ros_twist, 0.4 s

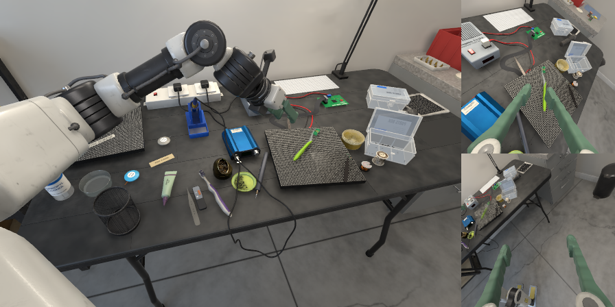R 433 -474 286, 64 25 -73, 16 -97 -19, 124. L 781 201 159, 65 -29 -71, -20 -96 21, 32. Camera 225 43 554, 60 37 -71, 53 -85 0

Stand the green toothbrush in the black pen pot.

right_twist: {linear: {x: 0.000, y: 0.000, z: 0.000}, angular: {x: 0.00, y: 0.00, z: 0.00}}
right_gripper: {position: 0.124}
left_twist: {linear: {x: 0.148, y: -0.117, z: -0.101}, angular: {x: 0.27, y: 0.19, z: 0.25}}
left_gripper: {position: 0.032}
